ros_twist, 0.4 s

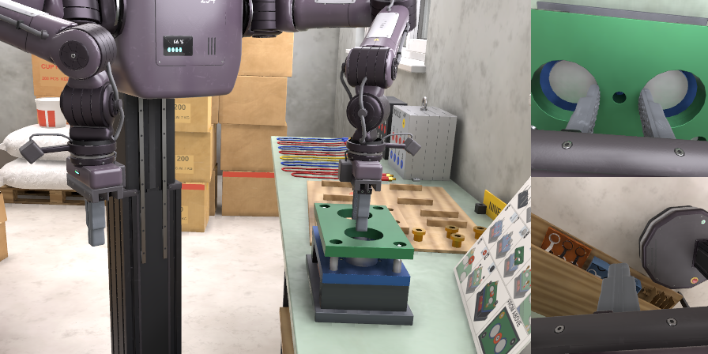R 370 -300 167, 0 0 -100, -100 0 0, 0. L 485 165 145, 0 0 -100, 80 -60 0, 40. Base. Camera 1186 -591 491, -77 58 -26, 60 80 3

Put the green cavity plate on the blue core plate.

right_twist: {linear: {x: 0.000, y: 0.000, z: 0.000}, angular: {x: 0.00, y: 0.00, z: 0.00}}
right_gripper: {position: 0.000}
left_twist: {linear: {x: 0.000, y: 0.000, z: -0.051}, angular: {x: 0.00, y: 0.00, z: 0.00}}
left_gripper: {position: 0.030}
cmd_vel: {linear: {x: 0.000, y: 0.000}, angular: {z: 0.000}}
